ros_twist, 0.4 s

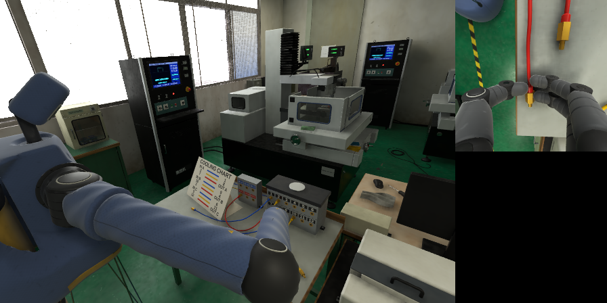R 571 -583 856, 0 0 -100, 100 0 0, 5, tips 0 -17 158, 15 7 160, -15 15 160. Base. Camera -15 -938 1787, 67 63 -40, 66 -74 -7

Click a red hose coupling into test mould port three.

twist: {linear: {x: 0.000, y: -0.002, z: 0.099}, angular: {x: 0.00, y: -0.01, z: 0.09}}
gripper: {position: 0.000}
thumb: {thumb_x: 0.000, thumb_y: 0.000, thumb_z: 0.000}
index: {index_x: 0.000, index_y: 0.000, index_z: 0.000}
middle: {middle_x: 0.000, middle_y: -0.003, middle_z: 0.000}
cmd_vel: {linear: {x: 0.000, y: 0.000}, angular: {z: 0.000}}
